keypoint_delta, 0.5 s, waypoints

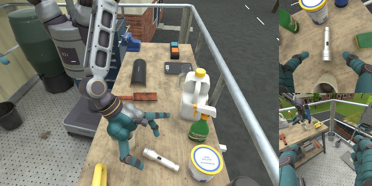R -728 369 570, 67 42 -62, -69 3 -72, 202, tips 0 -119 232, 37 116 235, 0 116 235, -37 116 235. L 24 622 347, 53 83 -15, -48 15 -86, 126, tips 0 79 231, 37 -164 206, 0 -75 234, -37 -164 206. Camera 1575, -1 67 75, 100 2 0

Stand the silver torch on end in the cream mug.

R501500500499499500499499500 L502523504519494535481505462t500480500m500524500
